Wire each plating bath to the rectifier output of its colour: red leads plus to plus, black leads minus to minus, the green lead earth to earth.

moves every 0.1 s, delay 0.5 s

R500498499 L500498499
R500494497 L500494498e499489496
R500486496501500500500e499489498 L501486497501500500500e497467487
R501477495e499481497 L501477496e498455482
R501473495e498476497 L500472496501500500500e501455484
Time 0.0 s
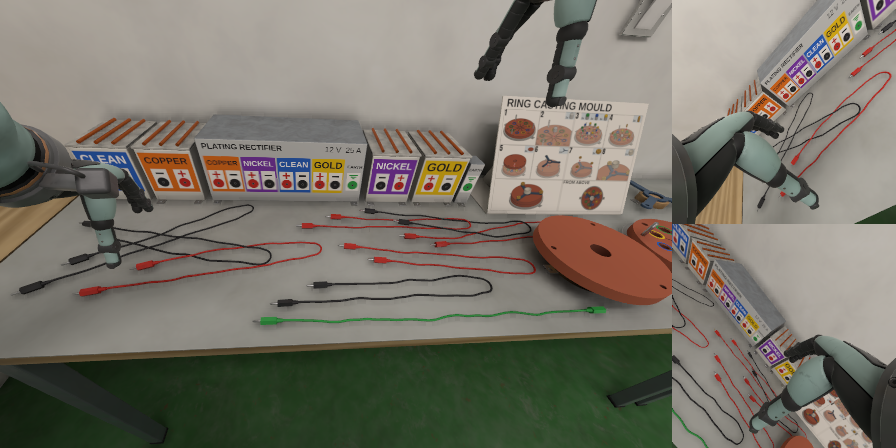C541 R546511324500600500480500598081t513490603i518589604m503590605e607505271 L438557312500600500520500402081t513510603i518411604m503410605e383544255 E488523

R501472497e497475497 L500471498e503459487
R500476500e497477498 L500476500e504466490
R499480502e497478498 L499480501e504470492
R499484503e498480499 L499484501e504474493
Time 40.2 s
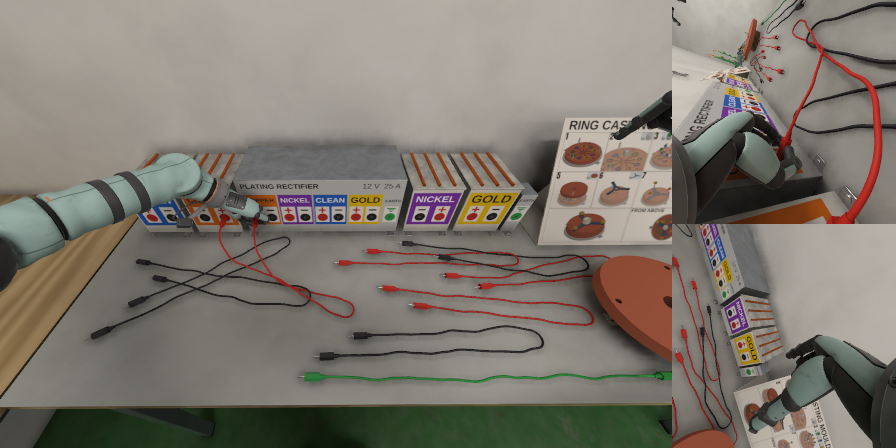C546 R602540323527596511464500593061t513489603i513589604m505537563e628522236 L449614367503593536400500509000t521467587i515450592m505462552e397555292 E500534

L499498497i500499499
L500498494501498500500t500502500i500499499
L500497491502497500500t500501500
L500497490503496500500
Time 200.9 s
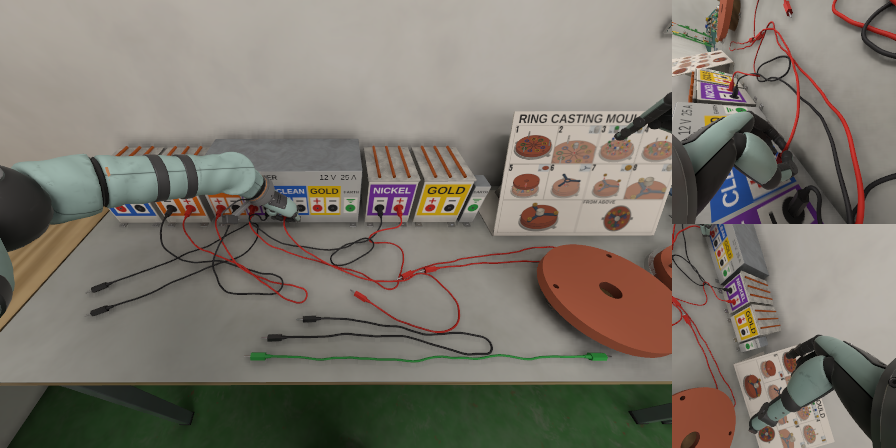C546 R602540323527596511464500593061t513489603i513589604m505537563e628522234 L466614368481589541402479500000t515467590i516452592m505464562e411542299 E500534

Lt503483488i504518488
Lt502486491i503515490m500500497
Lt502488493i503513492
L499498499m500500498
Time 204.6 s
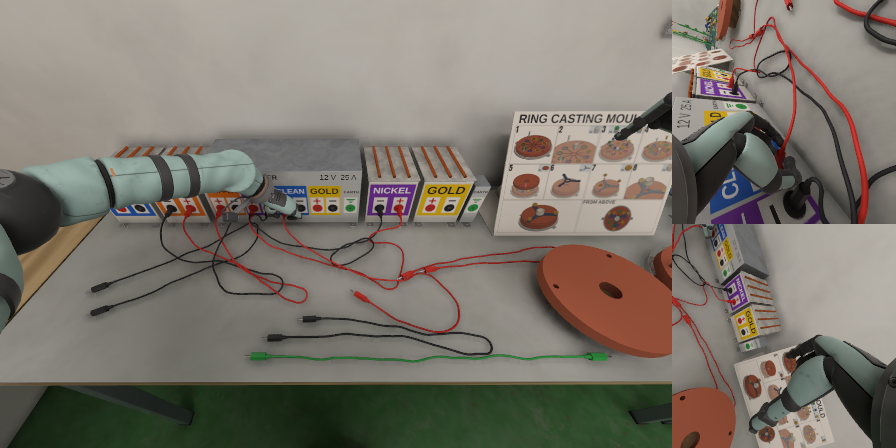C546 R602540323527596511464500593061t513489603i513589604m505537563e628522234 L466614370481589541402479501008t515475591i515445592m505464562e412543299 E500534

L533495466501481496500e531467500
L532498467501481496500e518494504
L533499467503479496500e515505507
L534501466504478495500e525509509
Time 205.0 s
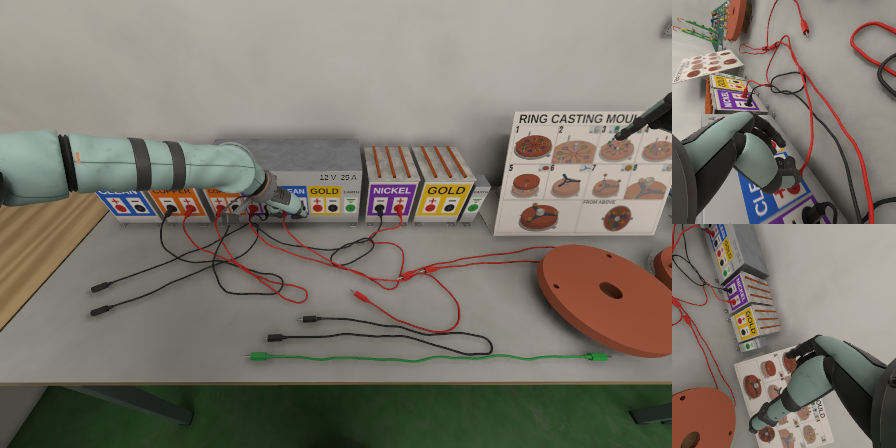C546 R602540323527596511464500593061t513489603i513589604m505537563e628522234 L472604360479589541402481492008t515475591i515445592m505464562e409532296 E500534

L537503464504477495500e536509511
L539505463504477496500e547505509
L537508465504478497500e556504505
L535511466505479497500
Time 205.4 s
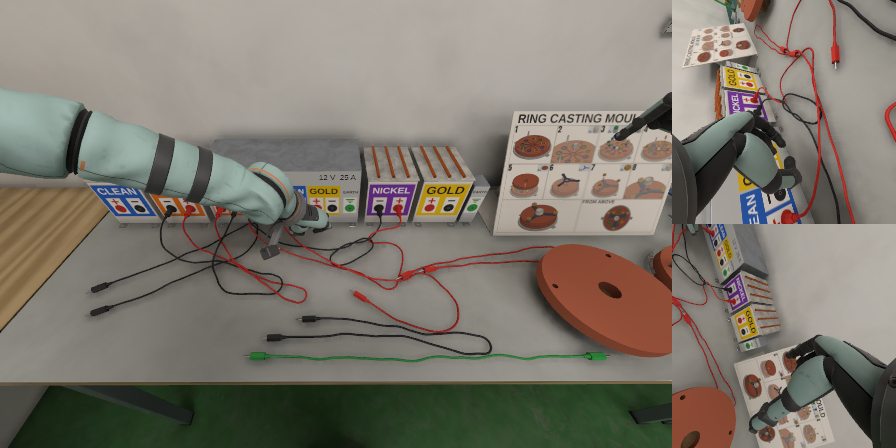C546 R602540323527596511464500593061t513489603i513589604m505537563e627522234 L486603345472589536408486464008t515475591i515445592m505464562e419518296 E500534

L527515471504483498500
L516516483502489498500
L507514492501495499500
hold
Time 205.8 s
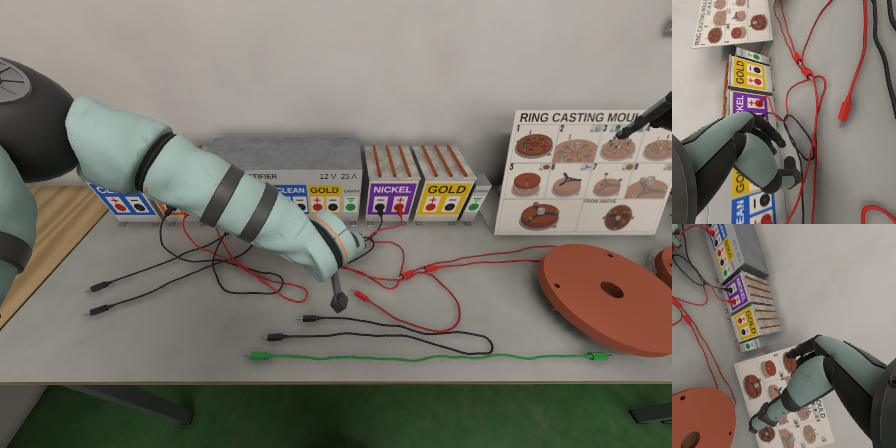C546 R602540323527596510464500593061t513489603i513589604m505537563e628522234 L503605329466589531425494435008t515475591i515445592m505464562e436521300 E500534

hold
hold
hold
L499499499
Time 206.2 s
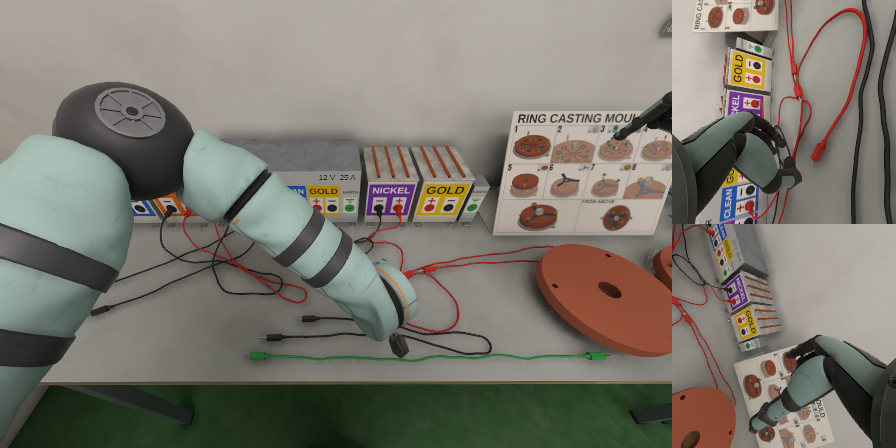C546 R601540323527596511464500593061t513489603i513589604m505537563e627522235 L513612319462588528441500420008t515475591i515445592m505464562e457525300 E500534

hold
L499499500
hold
L499499499
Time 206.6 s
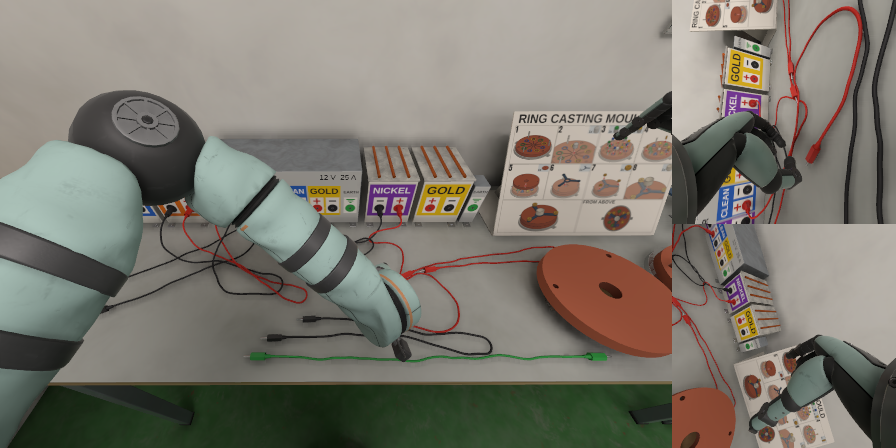C546 R601540323527596511464500593061t513489603i513589604m505537563e628522234 L513613319462588528441500419008t515475591i515445592m505464562e459526300 E500534

hold
hold
L498507500t500503500i500497500
L497516501t500505500i500496500
L497517501
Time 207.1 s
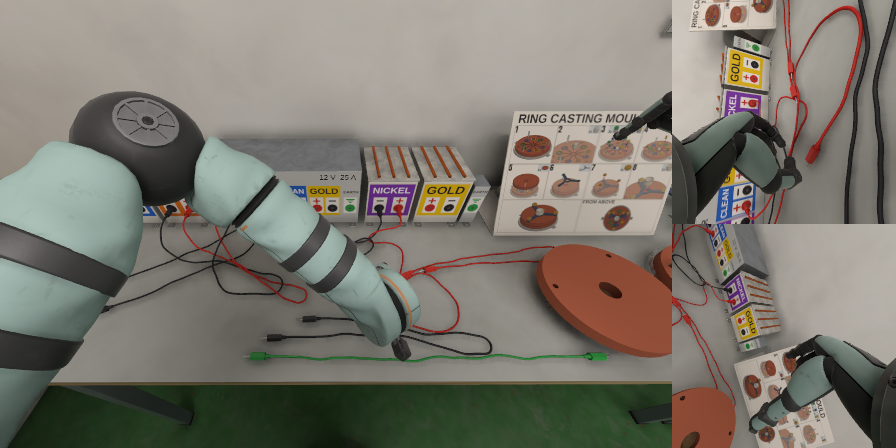C546 R601540323527596511464500593061t513489603i513589604m505537563e628522234 L513614319462588528441500419008t515475591i515445592m505464562e459526300 E500534

L497514501
L498511500
L498510499
L499509499
L499508499
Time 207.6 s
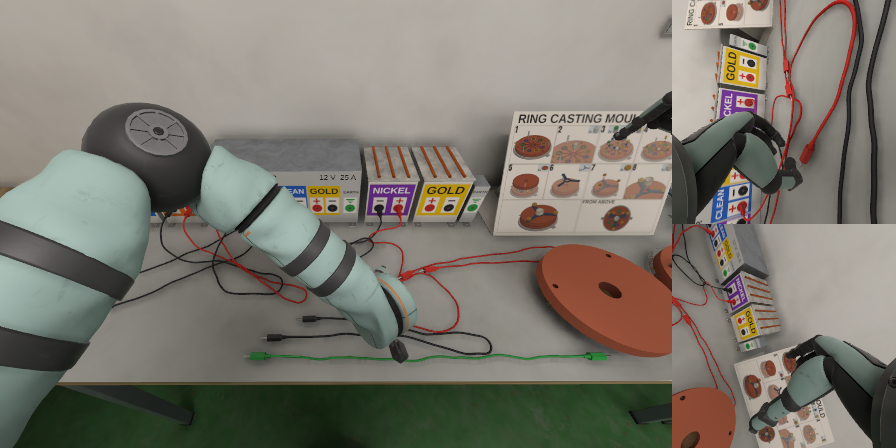C546 R601540323527596511464500593061t513489603i513589604m505537563e628522234 L513619320462588528441500419013t514479591i515443592m505463562e460531301 E500534

L499505500
hold
L499501499
Li500499501
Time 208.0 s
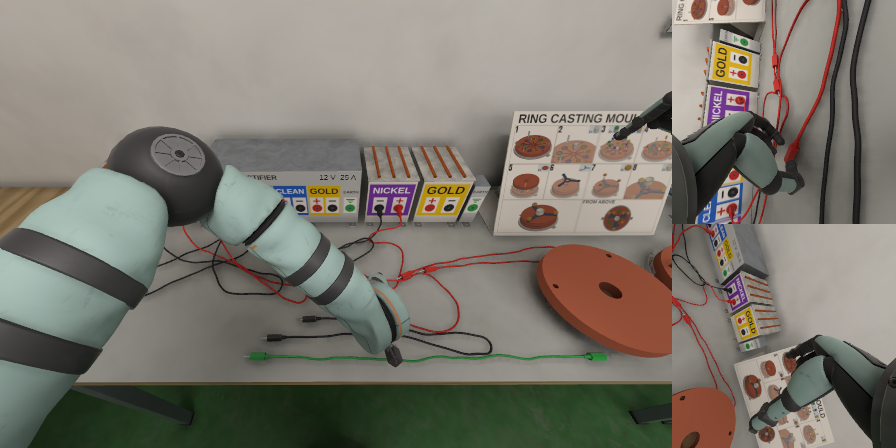C546 R601540323527596511464500593061t513489603i513589604m505537563e628522234 L512624320462588528441500419015t514480591i514442592m505463562e460535301 E500534

Lt500497500i500502501
Lt500495500i500504501
Lt501495500
L498501499500499500500i501505500
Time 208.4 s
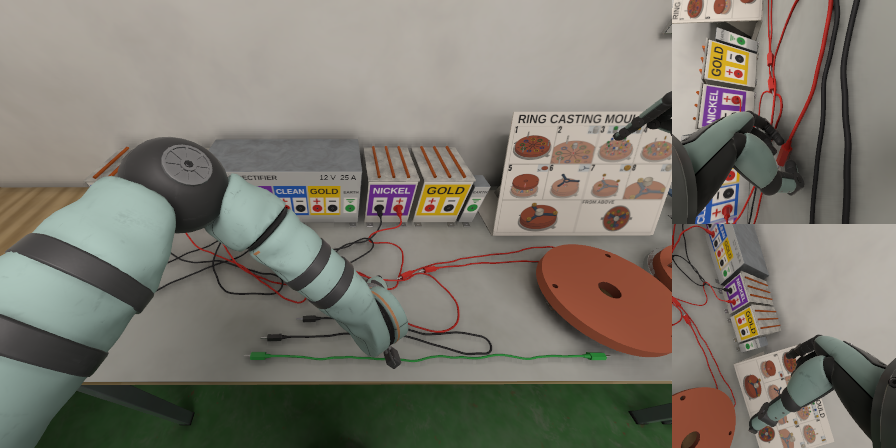C546 R601540323527596511464500593061t513489603i513589604m505537563e628522235 L512626320462588528441500419015t514480590i514442591m505463562e460537302 E500534

L498501498
Lt500498500i500505500
Li500504501
Li500504501
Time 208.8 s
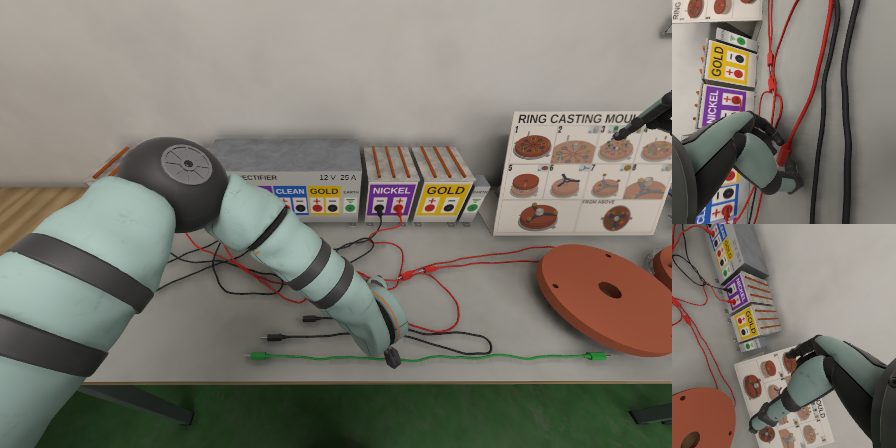C546 R601540323527596511464500593061t513489603i513589604m505537563e628522235 L512626320462588528441500419013t514478590i514443591m505463562e460537302 E500534

Lt500498501i500504501
Lt500497500i500505500
Lt500501500
Lt501497498i501504498
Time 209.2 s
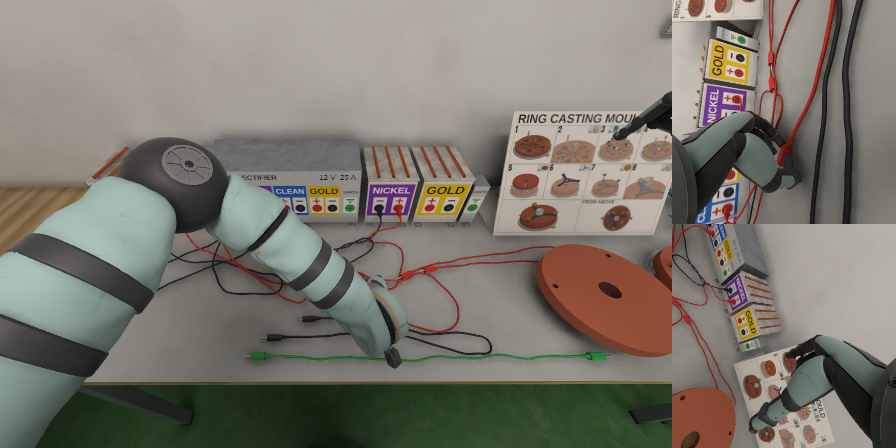C546 R601540323527596511464500593061t513489603i513589604m505537563e628522235 L512626320462588528441500419007t514475590i515447591m505463562e460537301 E500534

Lt502491495i502509495m500500497
Lt503485492i503513492
Lt502487494i502512494
Lt502486494i502512494m500500497
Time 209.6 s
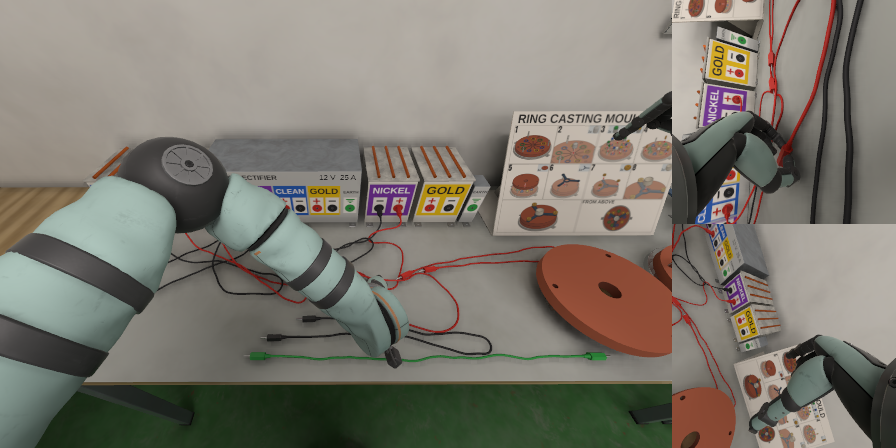C546 R601540323527596511464500593061t513489603i513589604m505537563e628522235 L512626320462588528441500419004t514473591i515449592m505463562e460537301 E500534

hold
Li501512494m500500497
Lm500500497
hold
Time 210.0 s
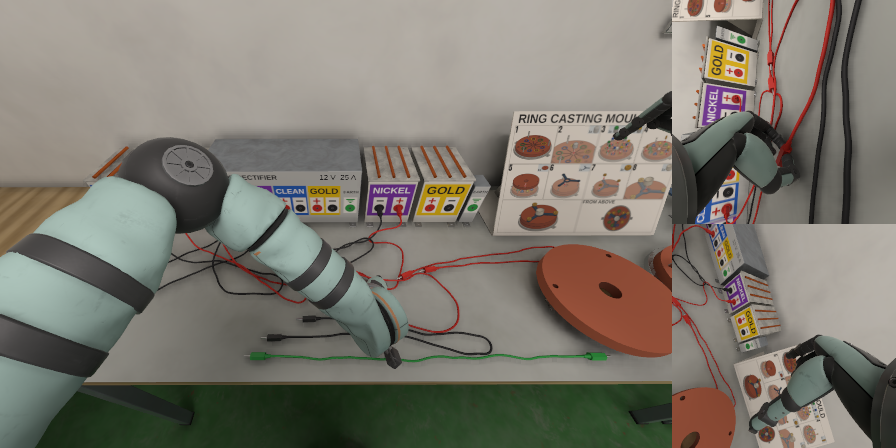C546 R601540323527596511464500593061t513489603i513589604m505537563e628522234 L512626320462588528441500419001t515471589i515451590m505463559e460537301 E500534

hold
Lm500499498
hold
hold
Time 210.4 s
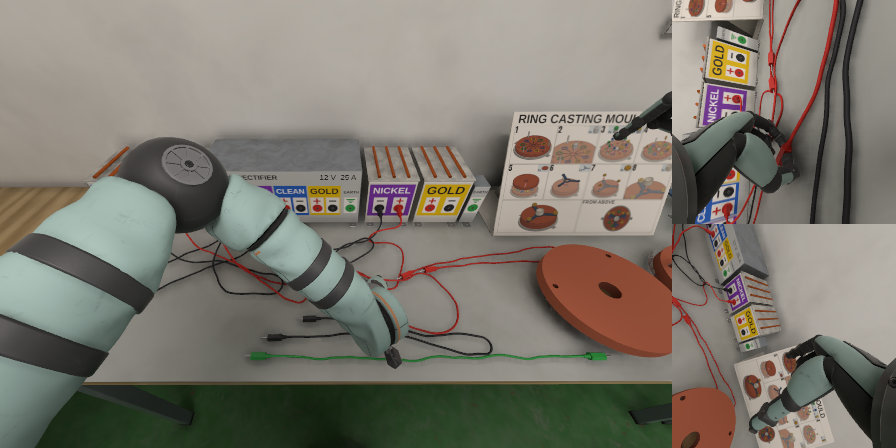C546 R601540323527596511464500593061t513489603i513589604m505537563e628522235 L512626320462588528441500419001t515471589i516451590m505463556e461537302 E500534

L498489499t503481488i504518488
L497477500500501500500t504477484i506522484e495480498
L491469500500502500500t503479486i505520486
L482467500500504500500t502483490i504517489m500499498
L469471502500507500500t501487494i503514492
L458475504500509500500t501485492i503516490m500500499
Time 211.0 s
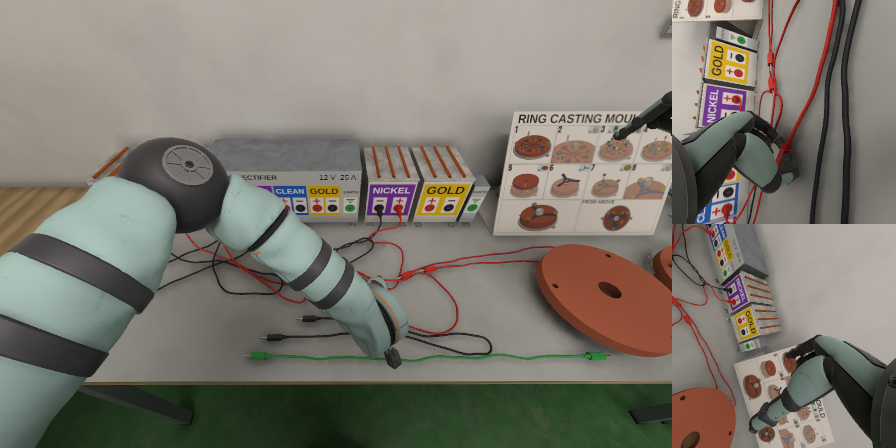C546 R601540323527596511464500593061t513489603i513589604m505537563e628522235 L512626320462588527441500419001t515471590i515451591m505462553e460537301 E500534

L452478505499510500500t501482489i504518487
L450481505499511500500t502480487i505520485m500500501e436484488
L449483504500512500500t503478485i505522483m500500501e436487481
Re500499501 L449485504500512500500t504476483i506523480e435492475
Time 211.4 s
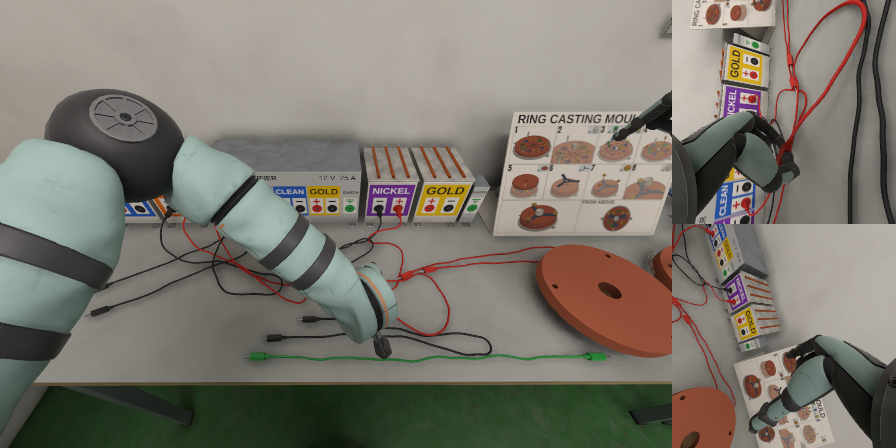C546 R601540323527596511464500593061t513489603i513589604m505537563e627522234 L506613321464588530437500422001t516470589i515452591m505462552e454526301 E500534

L450488505499511500500e438495470
L452491504499510500500t503476483e449497468
L462495503500508500500e463499473
L474496502500506500500
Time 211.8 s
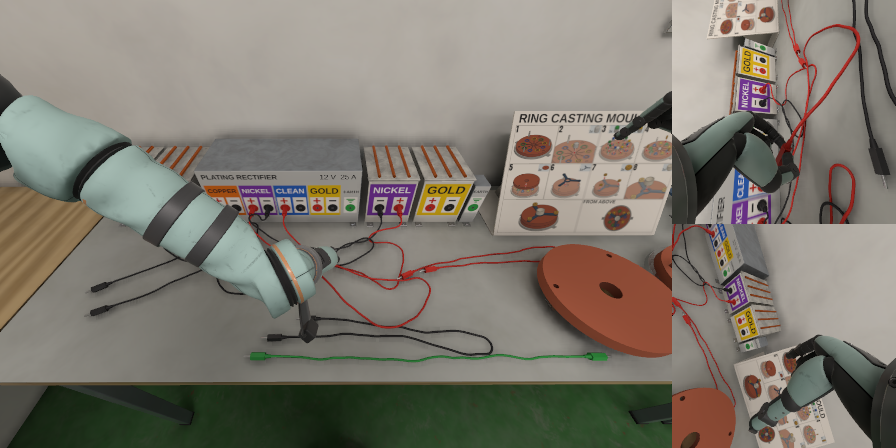C546 R601540323527596510464500593061t513489603i513589604m505537563e628521234 L486603323470589535425500434001t515470590i515452591m505462552e428517298 E500534

L487498501t502478485i506522482
Lt501481488i505520485m500500499
Lt500485492i504516489
L499499499t499489494i503513492
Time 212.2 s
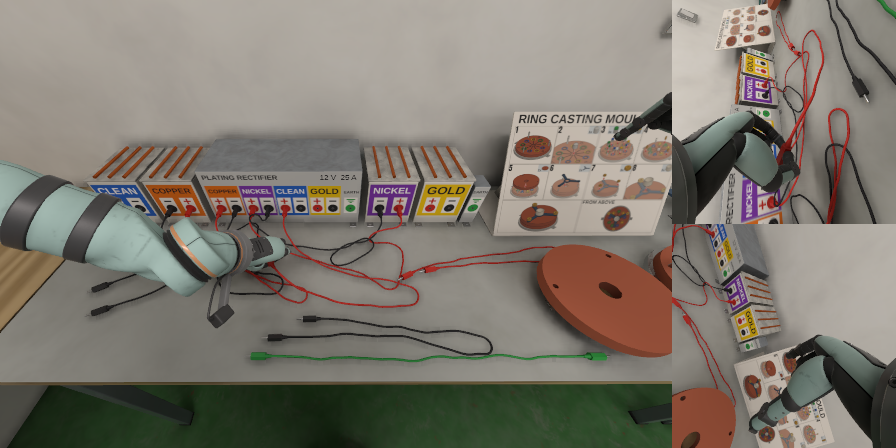C546 R602540323527596511464500593061t513489603i513589604m505537563e628522234 L465600326476589539415500447000t516470589i515452591m505462552e400515285 E500534

L499499499
Lt500489494
B501502500
B505511500
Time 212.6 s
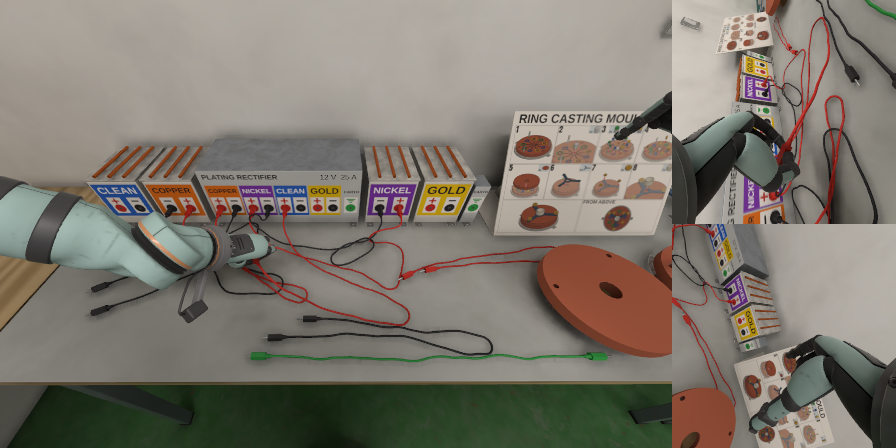C546 R602540323527596511464500593061t513489603i513589604m505537563e628522234 L460599326478589539413500451001t516470590i515452591m505462552e394514279 E500534

B512524500
B518536500
B522544500
B524549500
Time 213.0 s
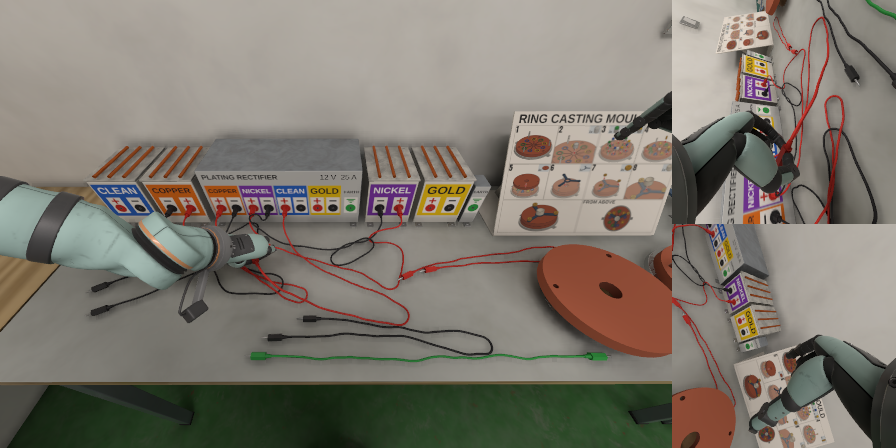C546 R602540323527596511464500593061t513489603i513589604m505537563e628522234 L460599327478589539413500451001t515471590i515452592m505462551e394515279 E500534

B524550500
B522545500
B518536500
B513525500
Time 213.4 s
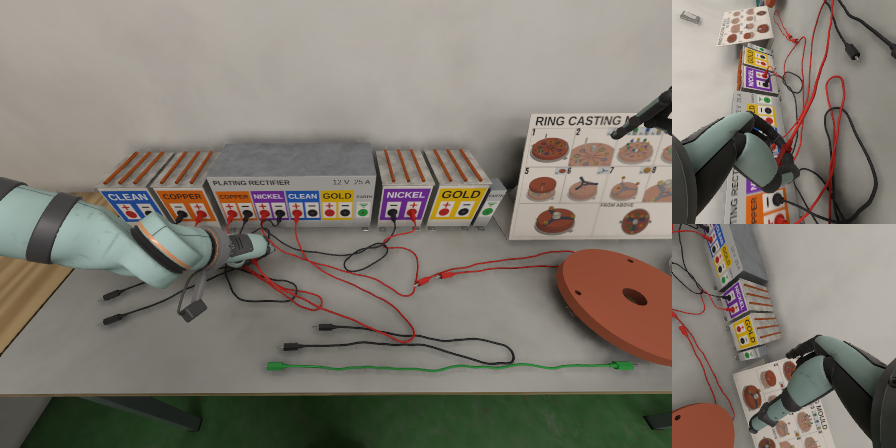C546 R600540324527596511464500593061t513489603i513589604m505537563e629522235 L459599327477589540413500450001t515471590i515452592m505462551e394515279 E500534

B506512500
hold
hold
hold
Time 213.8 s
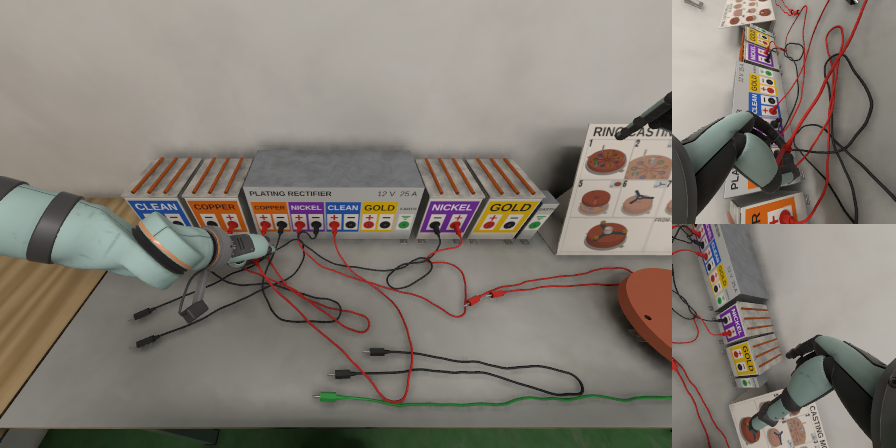C546 R602540323528595510464500593061t513489603i513589604m505537563e632522232 L461600326478589539413500451001t515471590i515452592m505462551e397514278 E500534

hold
hold
Le496505500
Le488518499
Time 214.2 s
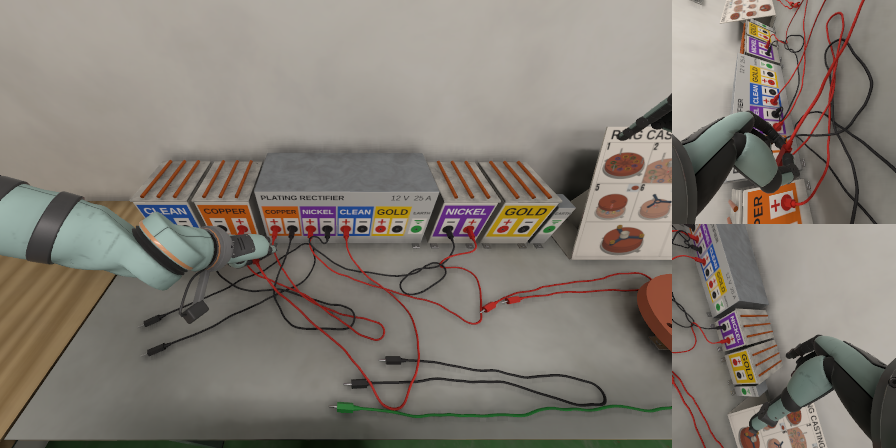C546 R602540322527596511464500593061t513489603i513589604m505537563e629522233 L461599326478589539413500451001t515471590i515452592m505462551e394514279 E500534

Le481528497
L500498498e482532497
Re500500503 Le484534497
Le485535496
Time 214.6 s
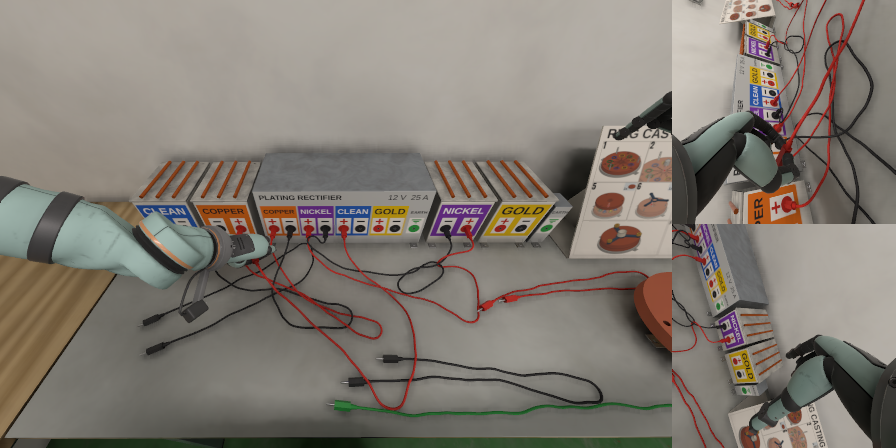C546 R602540323527596510464500593061t513489603i513589604m505537563e628522234 L460599327478589539413500451001t515471590i515452592m505462551e394515279 E500534

Le488534496
Le490534496
Le492535496
Le494539496
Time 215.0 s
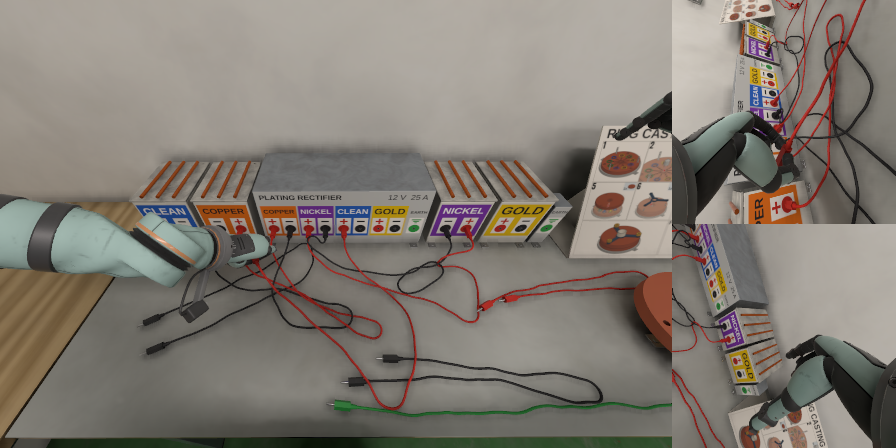C546 R602540323527596511464500593061t513489603i513589604m505537563e628522234 L460599327477589539413500450001t515471590i515452592m505462551e387525279 E500534

Le497540496
Li503513491m500500501e500543495
Lt500488494e503547495
Lt501485492i504516488e507550494
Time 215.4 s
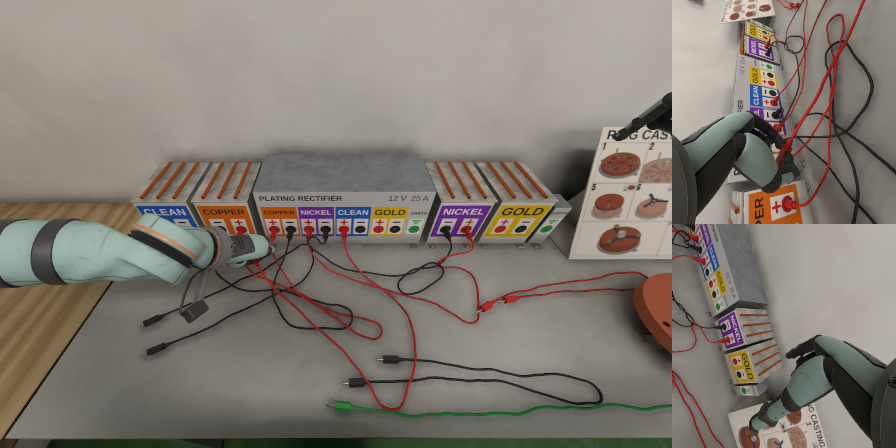C546 R602540323527596510464500593061t513489603i513589604m505537563e628522234 L460599326477589539413500450001t515471590i515452592m505462551e382540277 E500534

Lt501482490i504518486e512553493
Lt502480488i505520484e519554492
L496499500501501500500t503477485i506522481e519548490
L486499501501503500500t503476484i506523479e503524486
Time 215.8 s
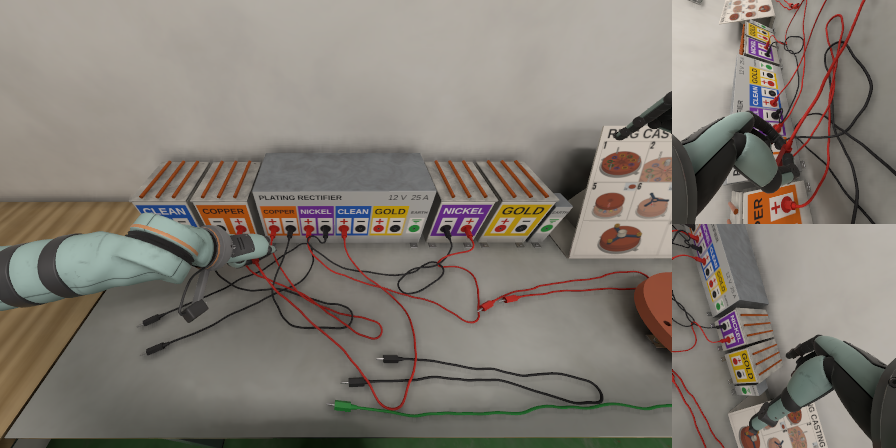C546 R602540323527596511464500593061t513489603i513589604m505537563e628522234 L460599326478589539413500451001t515471590i515452591m505462552e380558274 E500534

L474499502500506500500e487502480
L462499503500509500500t503478486i506522481e477492472
L453501504500510500500t502482489i505519485m500500499e475489468
L450503505500511500500t501484491i504518487e479490469
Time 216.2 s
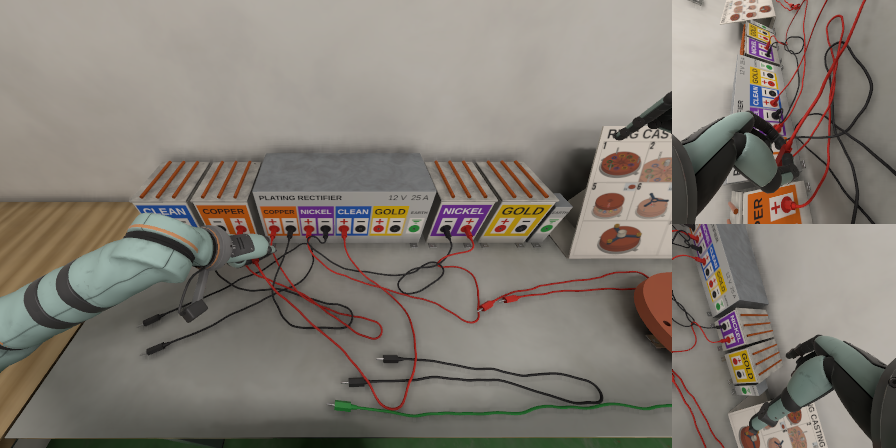C546 R602540323527596511464500593061t513489603i513589604m505537563e628522234 L460599327478589539413500451001t515471590i515452591m505462552e385580271 E500534

L449505506500512500500t502481489i505520484e485492473
L450507506500512500500t502478486i505521481m500500501e490495478
L451510506500511501500t503476484i506523479e494498484
L451512505500511501500e497500490
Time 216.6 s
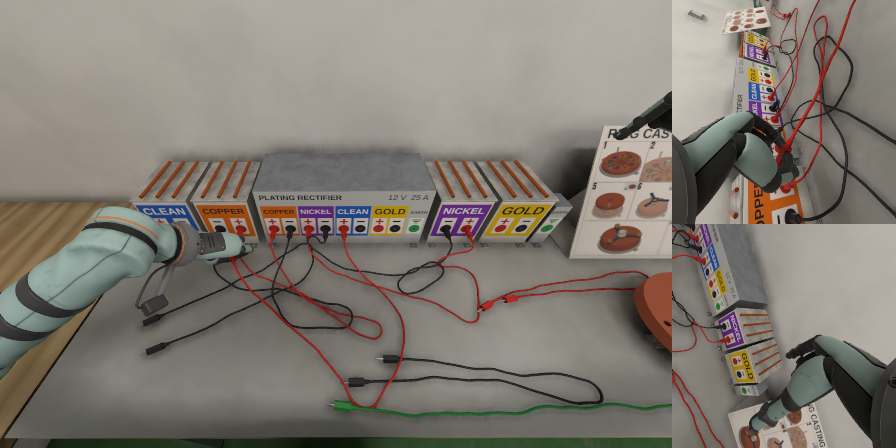C546 R602540323527596511464500593061t513489603i513589604m505537563e628522234 L447600328483590541408500461001t515470590i515452591m505462552e381585261 E500534

L452513505500511501500e500502497
L454515505499511501500
L460515504499510501500
L470511503500507501500
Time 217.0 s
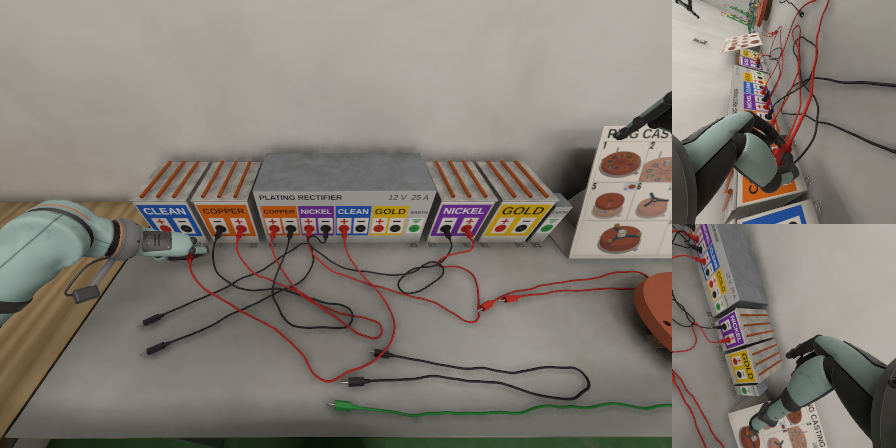C546 R602540323527596511464500593061t513489603i513589604m505537563e628522235 L425603331491590543402501478001t515470590i516452591m505462552e373581248 E500534

L481507501500505501500
L491502500
Lt502480488i505521483m500500499
Lt501484491i504518486m500500498
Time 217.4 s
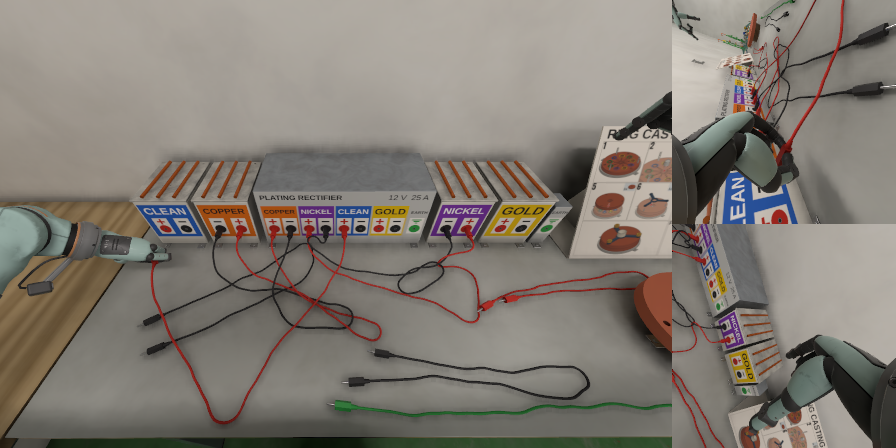C546 R602540323527596511464500593061t513489603i513589604m505537563e628522234 L404610334499590543400501495001t515470590i515452591m505462553e372582246 E500534

Lt500488495i503514490
Lt500490495i503513491
Lm500500501
hold
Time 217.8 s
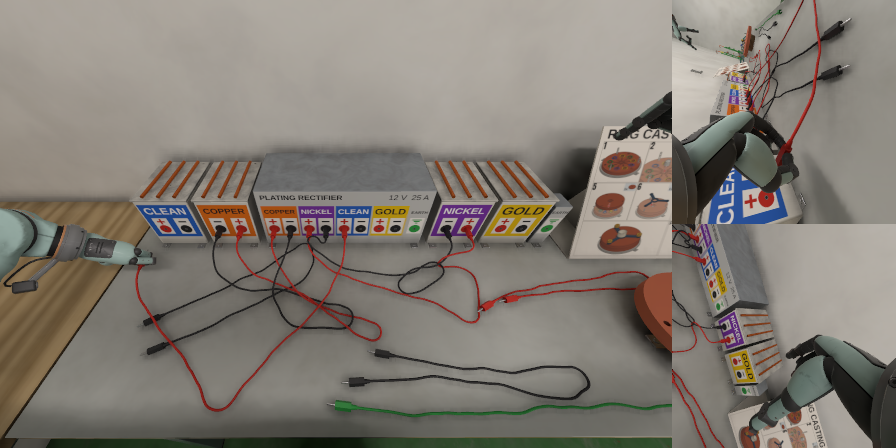C546 R602540323527596511464500593061t513489603i513589604m505537563e628522234 L397613335501590543400501501001t515470590i515452591m505462553e373582247 E500534

hold
L501498499
hold
L501498499
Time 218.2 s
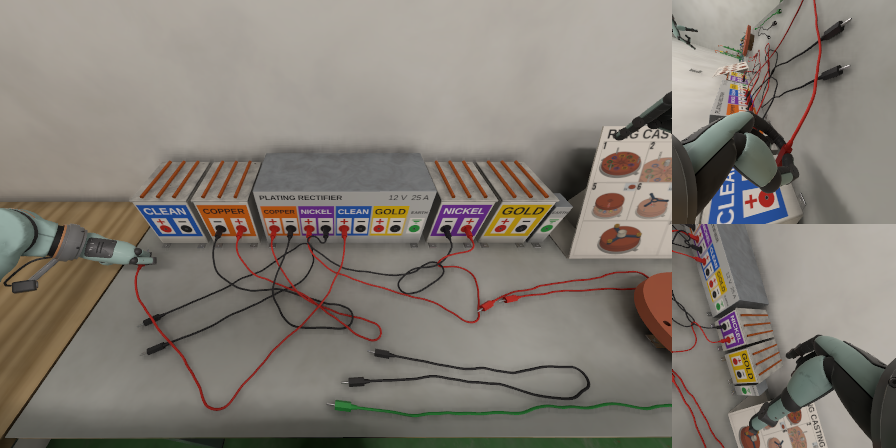C546 R602540323527596511464500593061t513489603i513589604m505537563e628522234 L397613335501590543400501501002t514471590i515452591m505462551e373582247 E500534

hold
hold
L500499509498501500500
L500500519496501500500
L501501524495501500500t501487494i503514490
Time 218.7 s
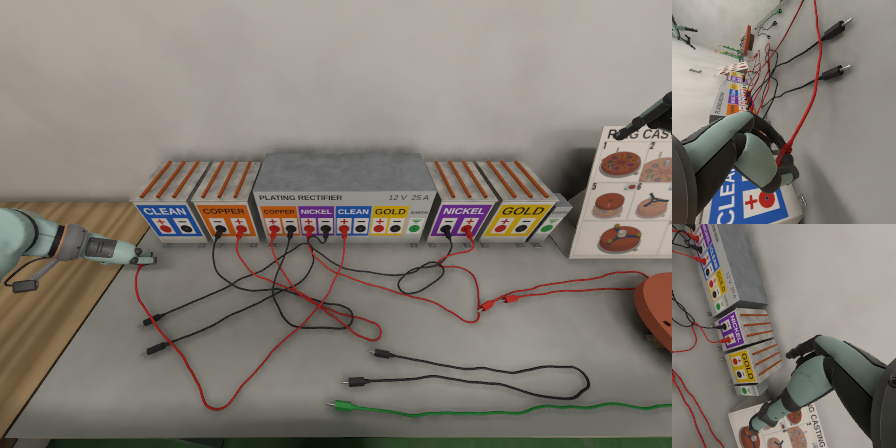C546 R602540323527596511464500593061t513489603i513589604m505537563e628522234 L397613335501590543400501501002t514471590i515452591m505462552e373582247 E500534

L501501524495501501500t502484492i504516488m500500501
L501500519496501501500t502482490i504518486
L500499513497501500500t503480488i505520483
L500498509
R500498498 L501498507t502484492i504517487m500500499
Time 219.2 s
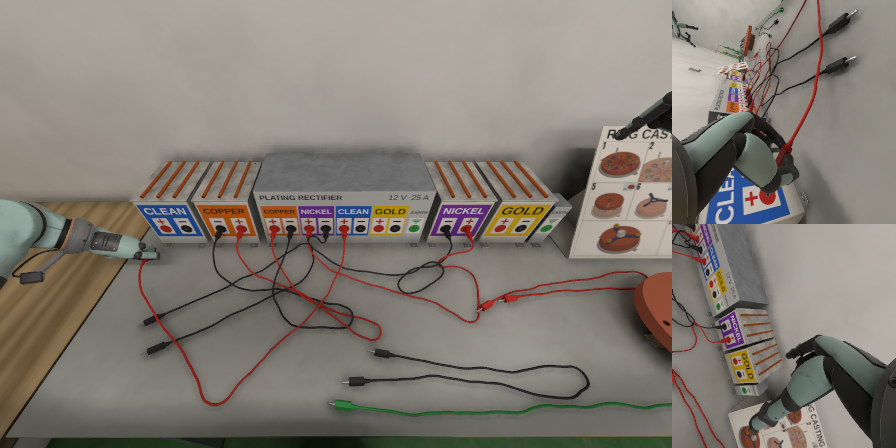C546 R602540323528596511464500593061t513489603i513589604m505537563e628522235 L397613341502592539400501502002t514471590i515452591m505462552e376580257 E500534

L501499506t501489495i503513491
L500498507
L500498507
L500498506
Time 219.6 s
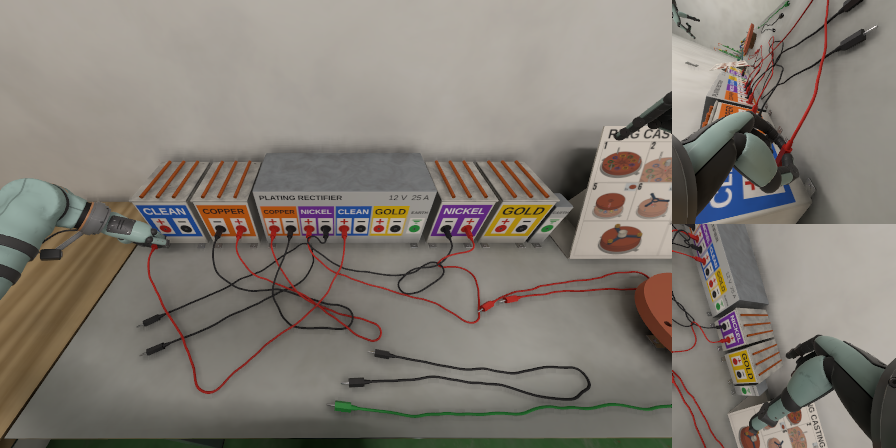C546 R602540323528596511464500593061t513489603i513589604m505537563e628522234 L397614348502594533400501504001t514471590i516452591m505462553e380579265 E500534

L500498503
Lt501486493i504515489m500500501
Lt501483491i504517487
Lt502481489i505519485
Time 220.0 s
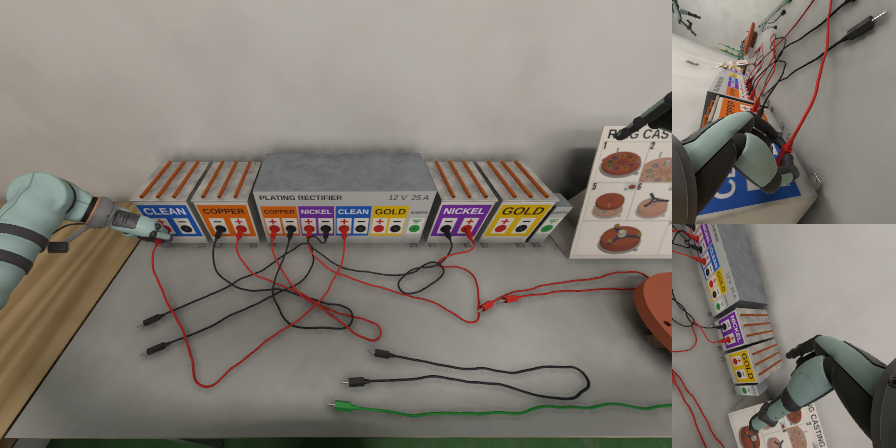C546 R602540323527596511464500593061t513489603i513589604m505537563e628522234 L397614352502594533400501504002t514471590i515452591m505462552e383578269 E500534

Lt502478487i505521482
Lt502479488i505520483
Lt501483491i504517486m500500499
Lt501488495i503514490
